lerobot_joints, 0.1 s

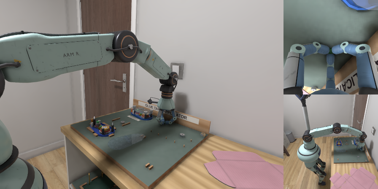R joints -1 66 46 0 63 5, 672 11 17, -1 1 -100, 100 -7 -2, 8, tips 0 -12 132, 11 6 132, -11 5 132. Torso joints 303. Base. Camera 15 -418 357, 72 66 -23, 68 -73 4
{"j1.pos": -0.8, "j2.pos": 65.6, "j3.pos": 46.2, "j4.pos": 0.5, "j5.pos": 63.3, "j6.pos": 4.6, "grip.pos": 6, "thumb_x.pos": 0.0, "thumb_y.pos": -12.4, "thumb_z.pos": 131.6, "index_x.pos": 10.6, "index_y.pos": 5.7, "index_z.pos": 131.8, "middle_x.pos": -10.7, "middle_y.pos": 5.5, "middle_z.pos": 131.8, "t1.pos": 303.3, "forward.pos": 0.0, "left.pos": 0.0, "turn_left.pos": 0.0}

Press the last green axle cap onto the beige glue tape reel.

{"j1.pos": -0.8, "j2.pos": 65.6, "j3.pos": 46.1, "j4.pos": 0.5, "j5.pos": 63.3, "j6.pos": 4.6, "grip.pos": 0, "thumb_x.pos": 0.0, "thumb_y.pos": -8.5, "thumb_z.pos": 129.1, "index_x.pos": 4.3, "index_y.pos": 2.1, "index_z.pos": 127.9, "middle_x.pos": -4.4, "middle_y.pos": 2.7, "middle_z.pos": 127.7, "t1.pos": 303.3, "forward.pos": 0.2, "left.pos": 0.0, "turn_left.pos": 0.0}
